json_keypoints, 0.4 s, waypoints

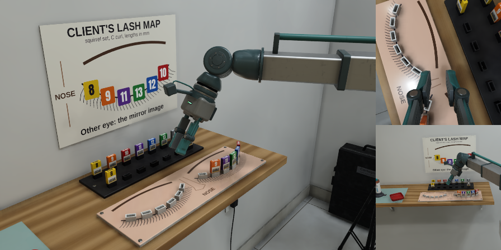R 759 501 96, 16 48 -86, 95 -30 0, 22. Camera 215 1049 461, 63 -68 -37, -73 -68 -1
{"arm": {"points": [739.8, 443.0, 199.1, 738.5, 507.2, 95.5, 778.6, 494.4, 95.6]}}

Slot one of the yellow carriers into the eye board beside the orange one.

{"arm": {"points": [856.3, 568.1, 179.6, 836.6, 630.4, 76.8, 878.7, 629.8, 77.0]}}
